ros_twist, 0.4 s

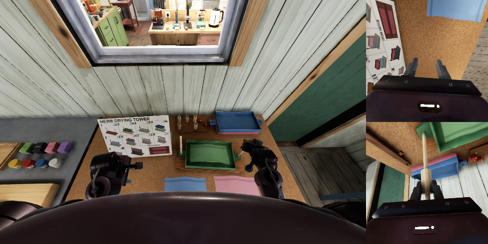R 417 -369 227, 64 -28 -72, 40 92 0, 26. L 257 250 232, 6 0 -100, -100 0 -6, 48. Base. Head 0 54. Camera 124 -1 843, 58 0 -81, 0 -100 0

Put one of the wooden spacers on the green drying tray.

right_twist: {linear: {x: 0.000, y: 0.000, z: -0.094}, angular: {x: 0.00, y: 0.00, z: 0.00}}
right_gripper: {position: 0.021}
left_twist: {linear: {x: 0.000, y: 0.000, z: 0.000}, angular: {x: 0.00, y: 0.00, z: 0.00}}
left_gripper: {position: 0.048}
cmd_vel: {linear: {x: 0.000, y: 0.000}, angular: {z: 0.000}}
head: {pan: 0.00, tilt: 0.00}
